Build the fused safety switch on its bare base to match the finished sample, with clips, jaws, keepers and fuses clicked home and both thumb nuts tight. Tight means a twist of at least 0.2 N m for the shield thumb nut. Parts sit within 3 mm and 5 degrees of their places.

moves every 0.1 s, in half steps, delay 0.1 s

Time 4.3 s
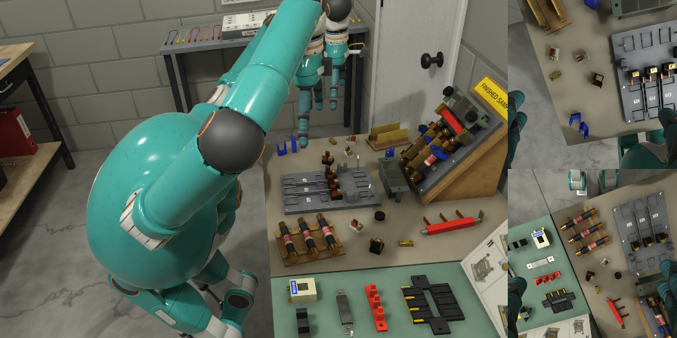C536 R516609437500600500524500597126t500425646i512574647m488574647e483579376 L542635518500600499475499403126t500575645i512426647m488426647e506606576

hold
R498492502e520514499 L500492500
R496476502500500498500e546526503 L498476500500500498500e510494499
R498460500e538506507 L498458500e520496497
R500452500e511476509 L498454502e520490495
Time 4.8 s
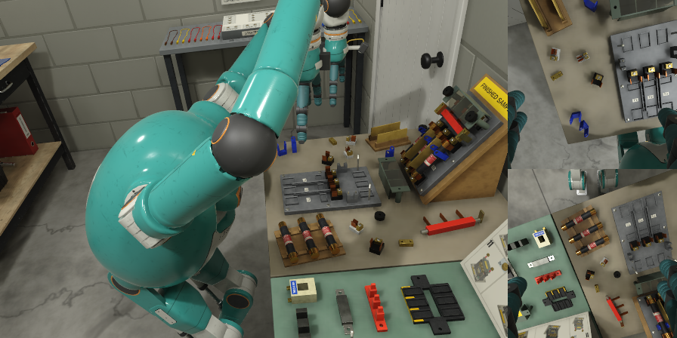C536 R515605438501600500524499597126t500425646i512574647m488574647e488582376 L542631518502600499475500403126t500575645i512426647m488426647e506605576

R498456500e496462506 L500458500e516482495
R500472500e494464500 L500470500e504474498
R506492498500500502500e500482498 L504492498500500502500
hold
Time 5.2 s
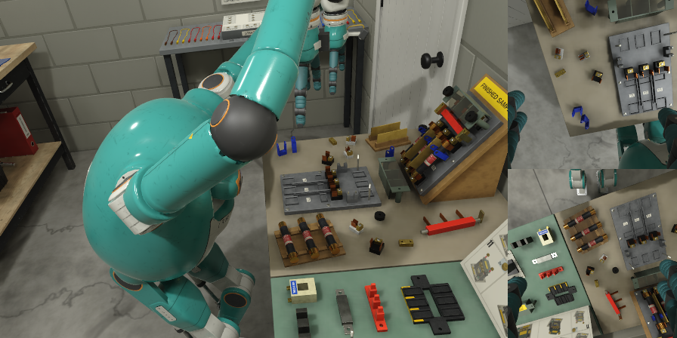C536 R515597438501600500524500597126t500425646i512574647m488574647e488575377 L542623518501600499475500403126t500575645i512426647m488426647e509601575

R504506498
hold
hold
hold
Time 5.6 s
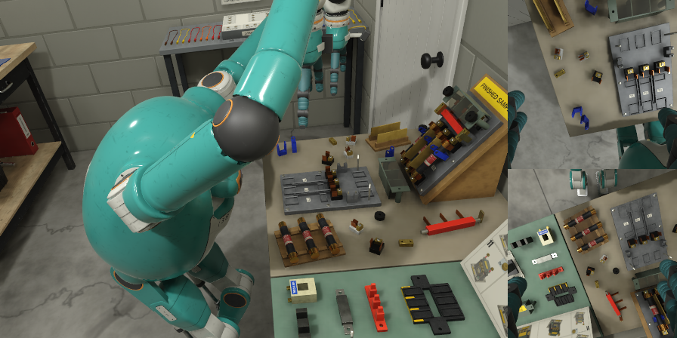C536 R516598437500600500524500597126t500425646i512574647m488574647e489575377 L543624518501600499475500403126t500575645i512426647m488426647e509600575

L500500500 B499497506
B498492519
B497487533
L496498498500500500500 B496481546
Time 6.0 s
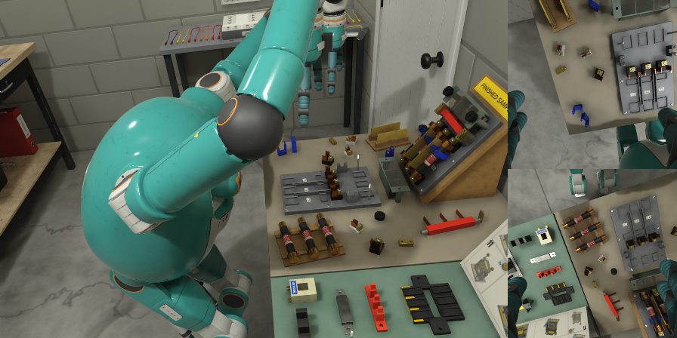C536 R516598439500600500521500598126t500425646i512574647m488574647e490575377 L540624521501600499479499402126t500575645i512426647m488426647e506600576

B495476557
B495473566
B495470572
B494469575
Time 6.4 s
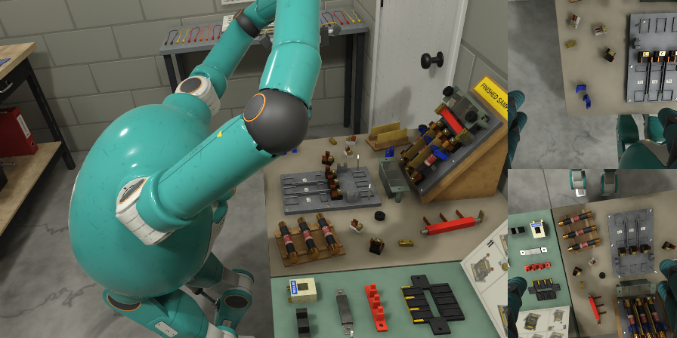C536 R514597445500600500503500600126t500425646i512574647m488574647e499575380 L523624530501600499496499400126t500575645i512426647m488426647e483600579

B494469574
B495471571
B495473565
B496477556
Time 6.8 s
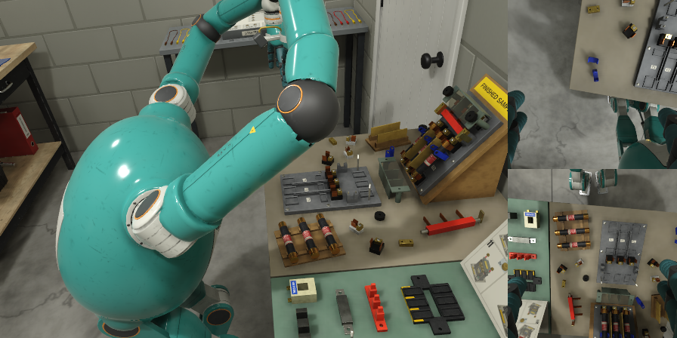C536 R512597452500600500481500598126t500425646i512574647m488574647e511575385 L502623536501600500518499402126t500575645i512426647m488426647e451600576

L502500501 B496482545
B497487532
B498493518
hold
